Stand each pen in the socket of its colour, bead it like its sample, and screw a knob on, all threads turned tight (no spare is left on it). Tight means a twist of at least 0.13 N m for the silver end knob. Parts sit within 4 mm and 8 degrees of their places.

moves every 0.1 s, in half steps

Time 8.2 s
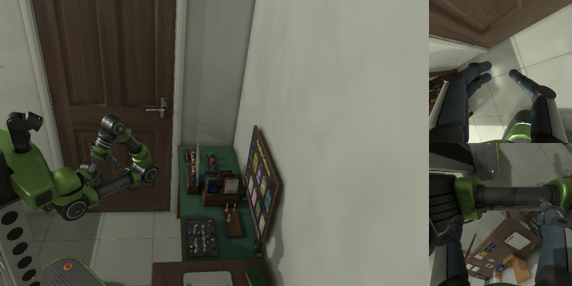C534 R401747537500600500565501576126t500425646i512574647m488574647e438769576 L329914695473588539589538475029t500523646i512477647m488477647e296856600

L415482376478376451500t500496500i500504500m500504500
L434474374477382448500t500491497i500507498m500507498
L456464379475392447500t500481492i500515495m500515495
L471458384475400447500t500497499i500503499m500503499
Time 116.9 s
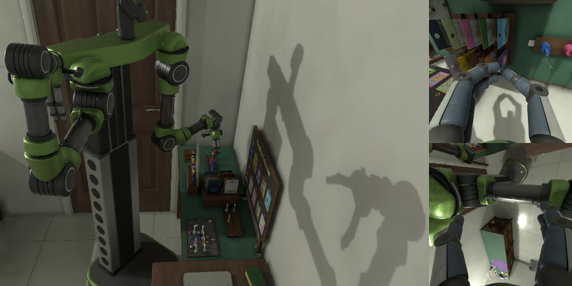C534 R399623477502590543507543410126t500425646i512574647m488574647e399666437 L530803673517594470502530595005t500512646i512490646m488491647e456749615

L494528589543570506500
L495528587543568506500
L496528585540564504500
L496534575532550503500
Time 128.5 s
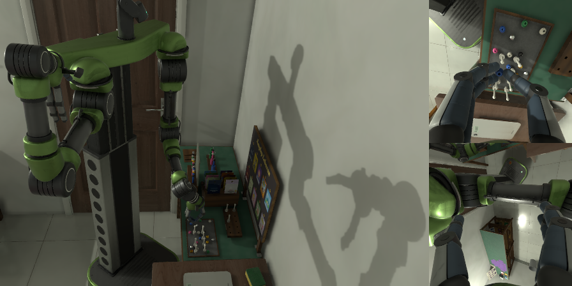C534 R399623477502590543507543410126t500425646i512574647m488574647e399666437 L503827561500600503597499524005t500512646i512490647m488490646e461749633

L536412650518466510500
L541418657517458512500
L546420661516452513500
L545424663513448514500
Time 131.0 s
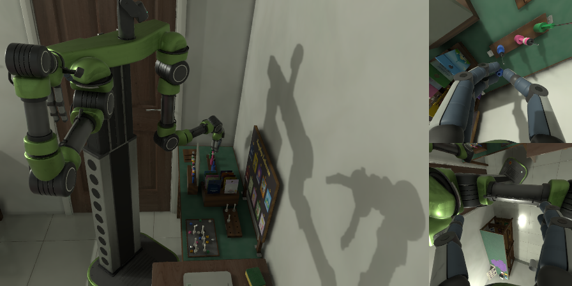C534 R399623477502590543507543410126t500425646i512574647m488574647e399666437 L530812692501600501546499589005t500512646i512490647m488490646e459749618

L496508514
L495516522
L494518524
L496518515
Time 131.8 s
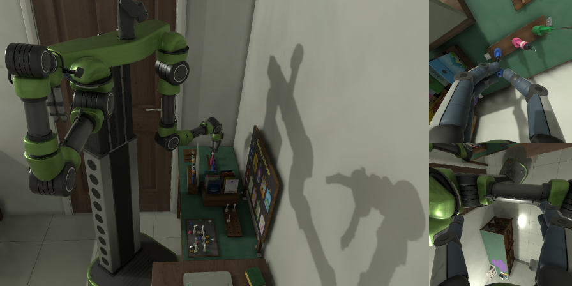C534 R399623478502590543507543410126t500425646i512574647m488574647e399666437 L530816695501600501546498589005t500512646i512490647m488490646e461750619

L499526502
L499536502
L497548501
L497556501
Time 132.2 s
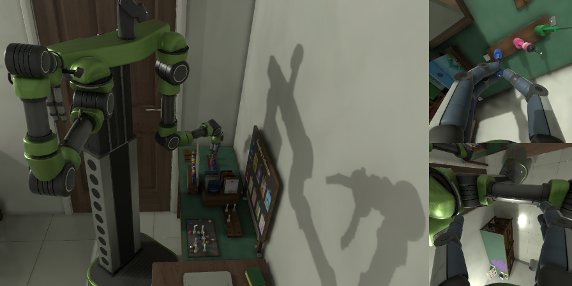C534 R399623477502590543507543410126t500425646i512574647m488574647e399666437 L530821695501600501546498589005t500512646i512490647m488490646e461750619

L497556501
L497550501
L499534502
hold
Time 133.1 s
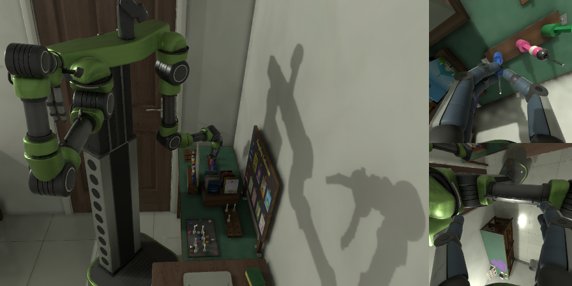C534 R399623477502590543507543410126t500425646i512574647m488574647e399666437 L529830695501600501546498589005t500512646i512490647m488490646e462750621

Lt500501500i500499500m500499500
Lt500502500i500498500m500498500
Lt500504500i500496500m500497500
Lm500497500
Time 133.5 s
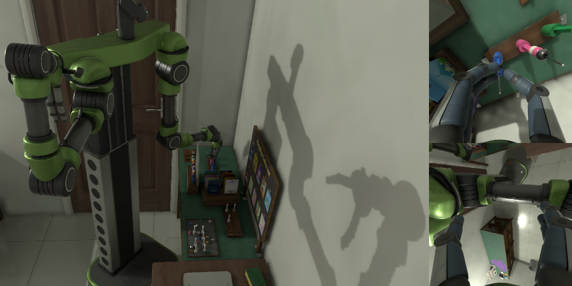C534 R399623477502590543507543410126t500425646i512574647m488574647e399666437 L529830695501600501546498589009t500515646i512488647m488488647e462750621

Lt500502500
hold
L499498502i500499500
L508484497t500499500
L518468488
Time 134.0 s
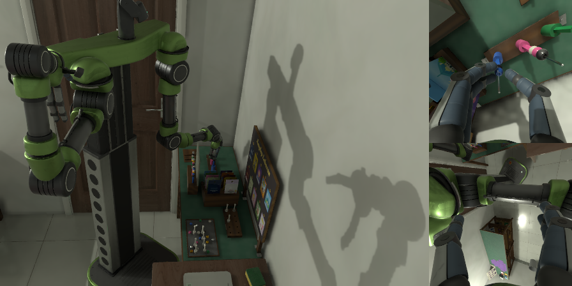C534 R399623478502590543507543410126t500425646i512574647m488574647e399666437 L530829695501600501546498589013t500516646i512486647m488486647e462750621

L543454462494490499500
L560446430486478498500
L558432401472462494500
L542418383461448494500
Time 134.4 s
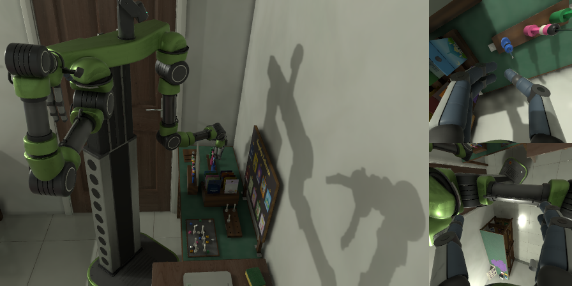C534 R399623478502590543507543410126t500425646i512574647m488574647e399666437 L537821686502600496538503593012t500516646i512486647m488486647e462750621

L521412370455438494500
L511412359452432495500
L504420349451430497500
L498428342453430497500
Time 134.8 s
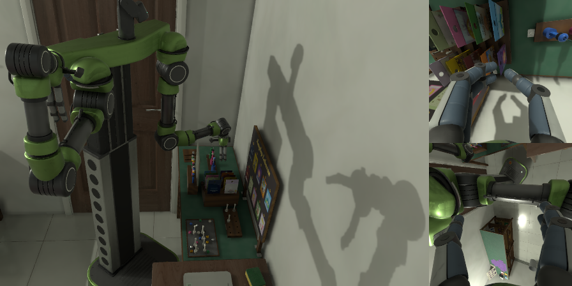C534 R399623478502590543507543410126t500425646i512574647m488574647e399666437 L541808664511596475505525597012t500516646i512485647m488486647e458749619

L491440337454428502500
L484450334455428504500
L476466333458426510500
L467484333461426514500
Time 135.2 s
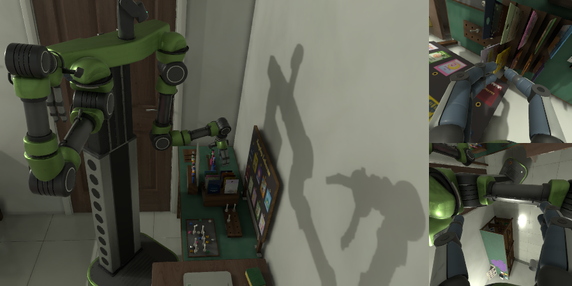C534 R399623477502590543507543410126t500425646i512574647m488574647e399666437 L540799637524589460469546583012t500516646i512485647m488486647e451749618

L457508336468424519500
L449530341473424523500
L444558347479424528500
L441582353484426532500
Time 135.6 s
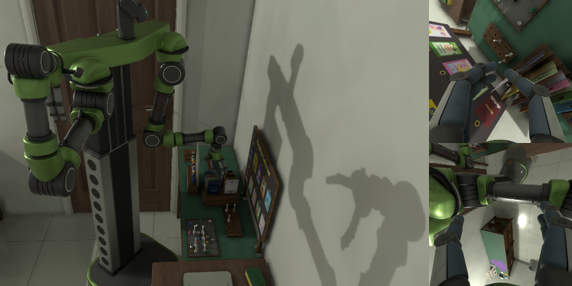C534 R399623477502590543507543410126t500425646i512574647m488574647e399666437 L533802612532585459435551556012t500516646i512485647m488486647e441747621

L446602357492428534500
L455614361500430535500
L468614356506430537500
L478604349512430538500
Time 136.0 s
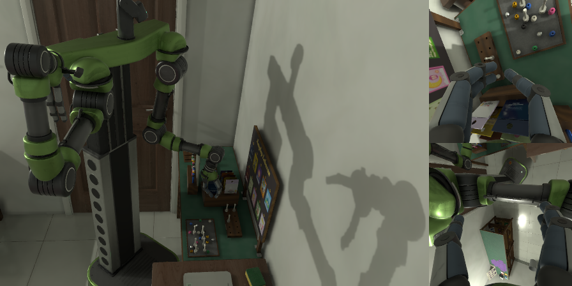C534 R399623478502590543507543410126t500425646i512574647m488574647e399666437 L526818589530591470411538525012t500516646i512485647m488486647e445747629

L485582337518430540500
L485558326522434540500
L483532321524438541500
L479516330525444539500
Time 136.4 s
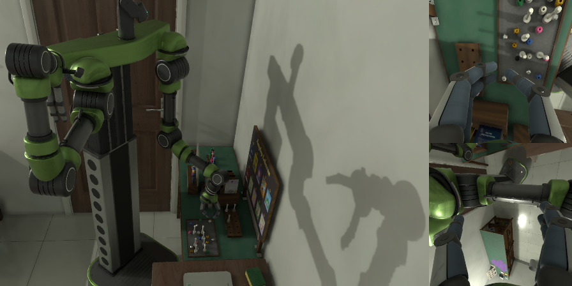C534 R399623477502590543507543410126t500425646i512574647m488574647e399666437 L524830564518598490402518493012t500516646i512485647m488486647e465750621

L481522372520460530500
L486534422511476520500
L491534466504488511500
hold
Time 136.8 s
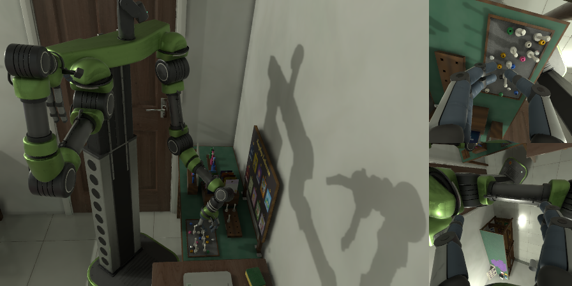C534 R399623477502590543507543410126t500425646i512574647m488574647e399666437 L522834548506600502403506477012t500516646i512485647m488486647e478748608

hold
hold
hold
hold
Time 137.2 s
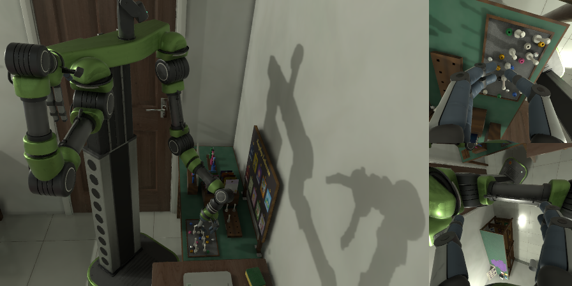C534 R399623478502590543507543410126t500425646i512574647m488574647e399666437 L521835547505600502403505476012t500516646i512485647m488486647e479747608

hold
hold
L499502502500502500500
L500506500500504500500
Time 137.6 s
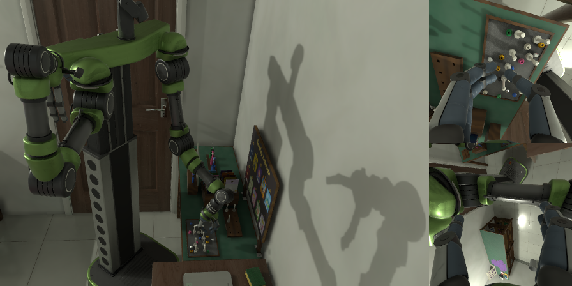C534 R399623477502590543507543410126t500425646i512574647m488574647e399666437 L522835547505600502403505476012t500516646i512485647m488486647e479747608

L498518499
L498532499500504500500
L500542500
L500548500
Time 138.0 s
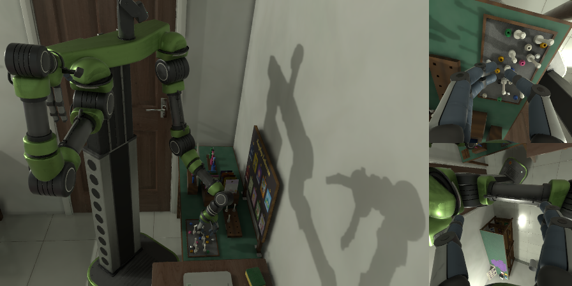C534 R399623477502590543507543410126t500425646i512574647m488574647e399666437 L521840547505600502403505478012t500516646i512485647m488486647e481747605

L499548502
L498544504
L499528502
hold
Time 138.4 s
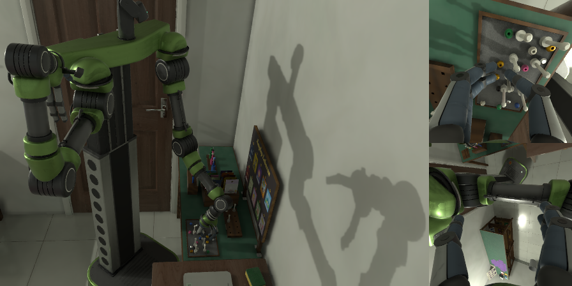C534 R399623477502590543507543410126t500425646i512574647m488574647e399666437 L521847547505600502403505478012t500516646i512485647m488486647e484745602

L499504502
hold
hold
L501504503499500502500
L501510503501500503500
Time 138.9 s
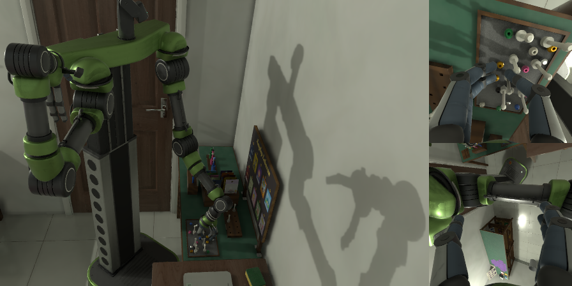C534 R399623477502590543507543410126t500425646i512574647m488574647e399666437 L521848547505600502403505478012t500516646i512485647m488486647e484745602

L501516503
L499522502501500503500
L499526502
L499526502
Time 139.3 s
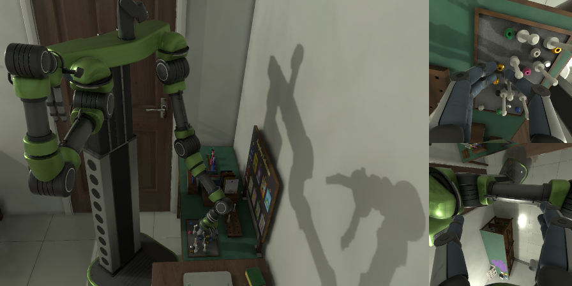C534 R399623477502590543507543410126t500425646i512574647m488574647e399666437 L521850547503600502403504478012t500516646i512485647m488486647e487744599

L499526502
L499524502
hold
hold
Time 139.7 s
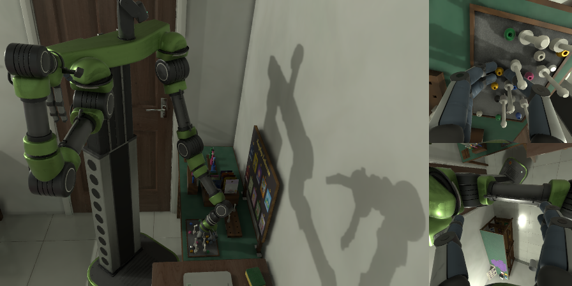C534 R399623477502590543507543410126t500425646i512574647m488574647e399666437 L521855546503600502403504478012t500515646i512485647m488486647e491742595

L498502504
hold
Lt500501500
hold
Lt500495500i500505500m500504500
Li500506500m500505500
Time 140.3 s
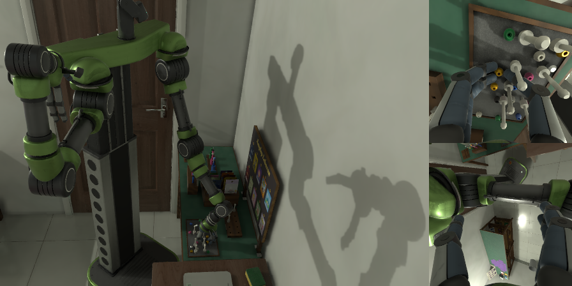C534 R399623477502590543507543410126t500425646i512574647m488574647e399666437 L521855546503600502402503478009t500514646i512488647m488488647e491741595

Lt500495500i500506500m500505500
Lt500493500i500506500m500505500
Lt500498499i500501499m500506500
Lt500496498i500503498m500502499
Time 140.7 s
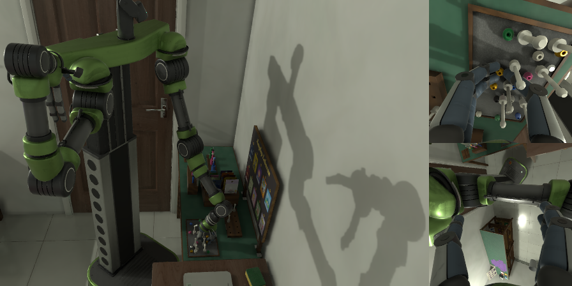C534 R399623477502590543507543410126t500425646i512574647m488574647e399666437 L521855546503600502402503478005t500513647i512491647m488492648e491742595

hold
L502496505i500503499m500500499
L499488506i500502500
L499476506
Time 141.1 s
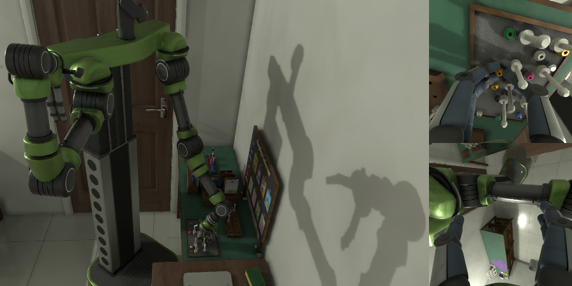C534 R399623477502590543507543410126t500425646i512574647m488574647e399666437 L521854547503600502402503478005t500513646i512490647m488491647e491742596

L498466506
L498462504
L498464504
L499474502
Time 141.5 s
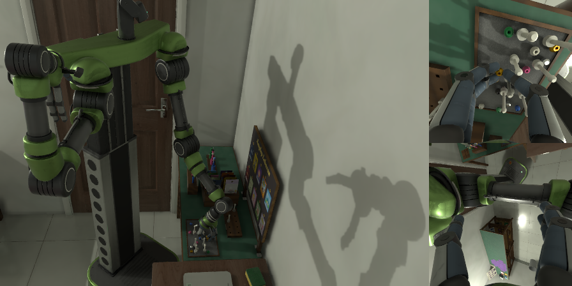C534 R399623478502590543507543410126t500425646i512574647m488574647e399666437 L521849547503600502402504478005t500512646i512490647m488491647e486744600

hold
hold
hold
hold
hold
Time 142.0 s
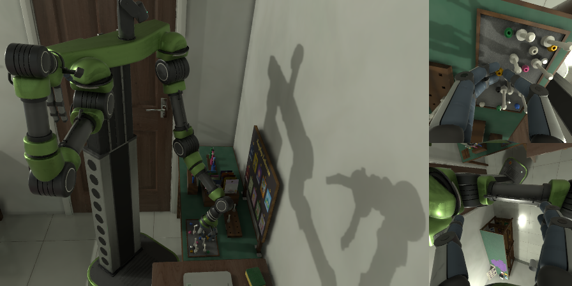C534 R399623477502590543507543410126t500425646i512574647m488574647e399666437 L521848547503600502402504478005t500512646i512490647m488491647e485745601

L499476502
L498454504
L498424504
L500406511
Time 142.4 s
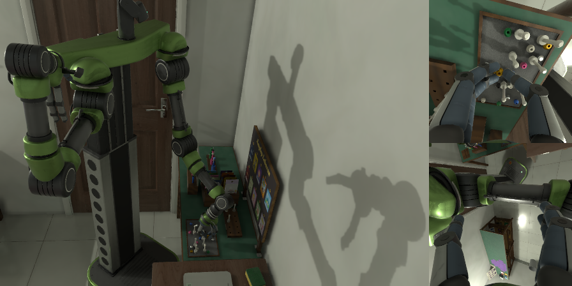C534 R399623477502590543507543410126t500425646i512574647m488574647e399666437 L521842547503600502402504478005t500512646i512490647m488491647e482746604

L504404547500504489500
L509412591500508480500
L515424633497516471500
L520432657495522467500
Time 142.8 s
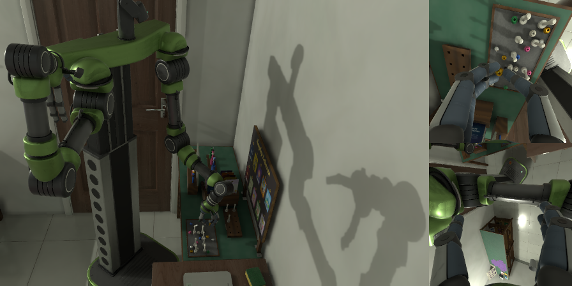C534 R399623477502590543507543410126t500425646i512574647m488574647e399666437 L523828557511599501402511482005t500512646i512490647m488491647e471749616

L524432667489530465500
L530426669483536464500i500503499m500503499
L534420665481542463500
L539416663482546462500
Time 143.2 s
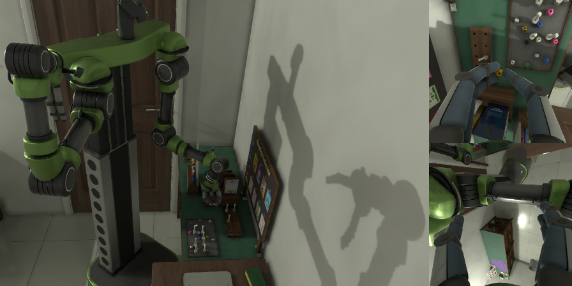C534 R399623478502590543507543410126t500425646i512574647m488574647e399666437 L528817582529595489404529497004t500512646i512490647m488491647e453749628

L539418663487548464500
L538422664493548466500
L533434671501546472500
L527450675508540477500
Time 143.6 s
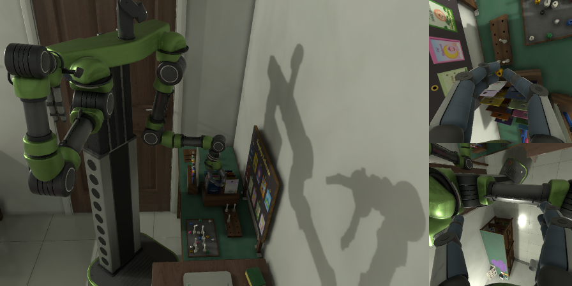C534 R399623477502590543507543410126t500425646i512574647m488574647e399666437 L534804607541587473413546518004t500512646i512490647m488491647e441747624

L519468680514534487500
L511484683519528495500
L503498686524522506500
L496510686525516513500
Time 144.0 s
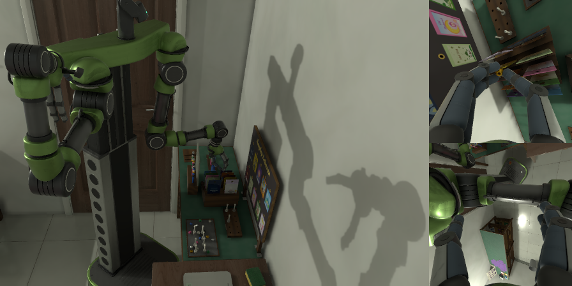C534 R399623477502590543507543410126t500425646i512574647m488574647e399666437 L537800634541587473420549536004t500512646i512490647m488491647e447748617

L488520684526510520500
L485526683528506527500
L481530681527502533500
L481530681529498539500
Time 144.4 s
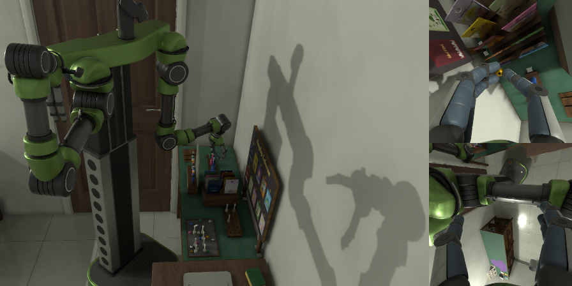C534 R399623477502590543507543410126t500425646i512574647m488574647e399666437 L535803662529594483417533545004t500512646i512491647m488491647e460750620

L481530677528496540500
L481532666528496542500
L485536635521496533500
L490536598515498522500
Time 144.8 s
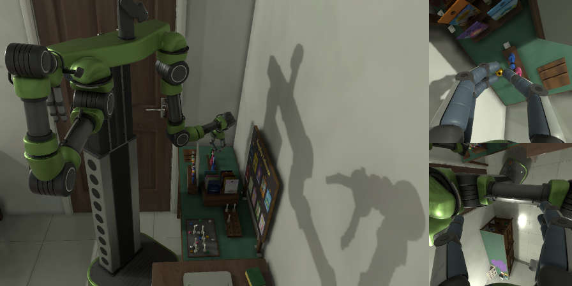C534 R399623478502590543507543410126t500425646i512574647m488574647e399666437 L532808685511599495412512546004t500512646i512491647m488491647e474749630

L494528559
hold
hold
hold
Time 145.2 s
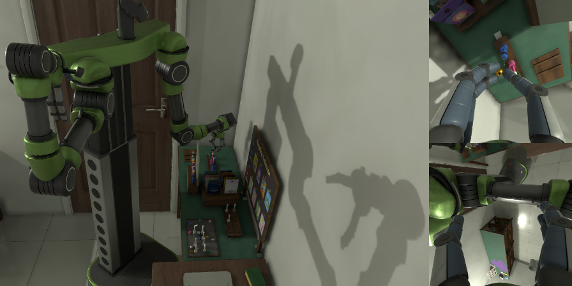C534 R399623478502590543507543410126t500425646i512574647m488574647e399666437 L531812695504600500411504546004t500512646i512491647m488491647e478748633

hold
hold
L490508502498500499500
L481516503496500498500
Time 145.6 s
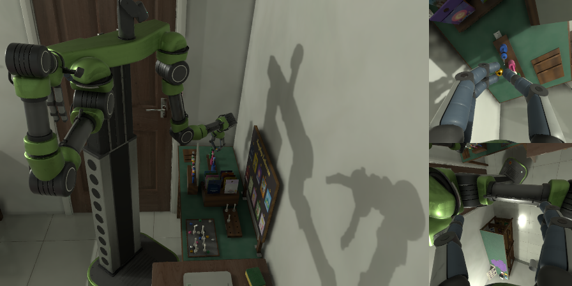C534 R399623478502590543507543410126t500425646i512574647m488574647e399666437 L531813695504600500411504546004t500512646i512491647m488491647e478748633

L481518503
L487516501
L493514501
L497514501
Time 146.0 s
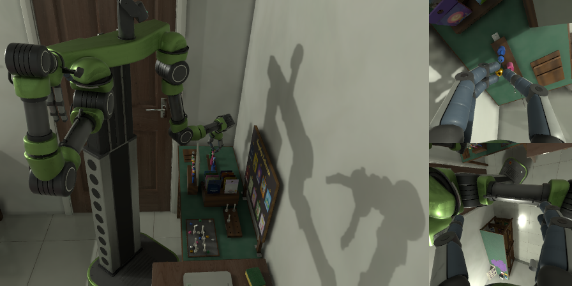C534 R399623478502590543507543410126t500425646i512574647m488574647e399666437 L529815695505600499411505546004t500512646i512491647m488491647e476748633

L499516502
L499518502
L499530502
L497542501
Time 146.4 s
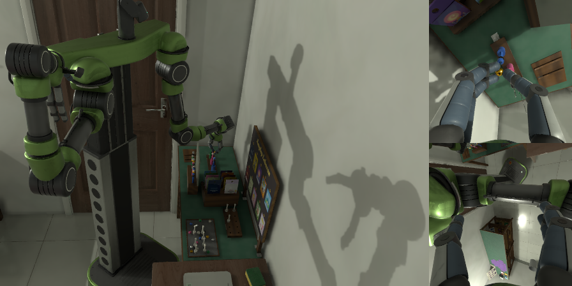C534 R399623478502590543507543410126t500425646i512574647m488574647e399666437 L529819695505600499411505546004t500512646i512490647m488491647e477748633

L497550501
L498552499
L500538500
hold
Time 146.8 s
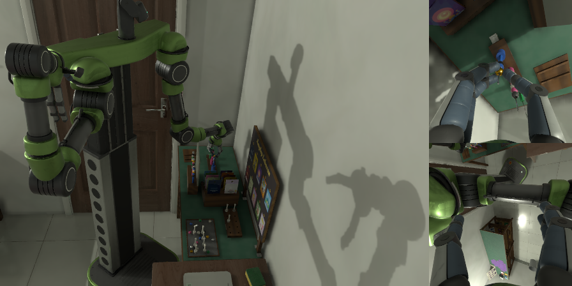C534 R399623478502590543507543410126t500425646i512574647m488574647e399666437 L529826695505600499411505546004t500512646i512490647m488491647e478748634

L499508502
hold
hold
hold
